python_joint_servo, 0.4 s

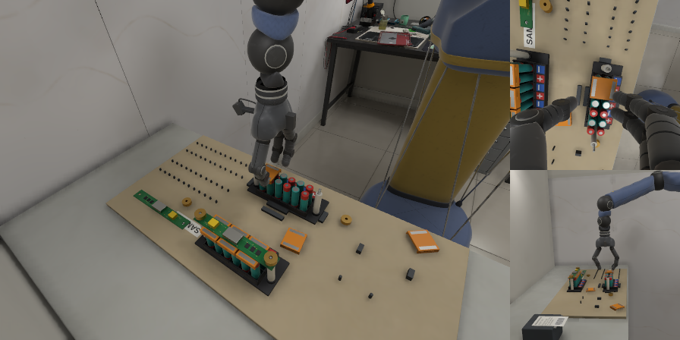R joints 111 58 -126 99 -72 9 -48, 740 -502 125, -1 0 -100, -100 5 1, 58, tips 0 -41 177, 15 39 178, -15 39 178. Torso joints 712. Base. Camera 1146 -312 529, -64 -37 -67, -46 88 -5
arm.servo_j([1.945, 1.008, -2.192, 1.722, -1.251, 0.153, -0.844])
arm.gripper.move(0.058)
arm.move_thumb(0.000, -0.041, 0.177)
arm.move_index(0.015, 0.039, 0.178)
arm.move_middle(-0.015, 0.039, 0.178)
torso.move(0.712)
base.move(0.000, 0.000, 0.000)

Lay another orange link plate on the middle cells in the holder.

arm.servo_j([1.888, 0.852, -2.180, 1.610, -1.201, 0.198, -0.832])
base.move(0.000, 0.000, -0.001)
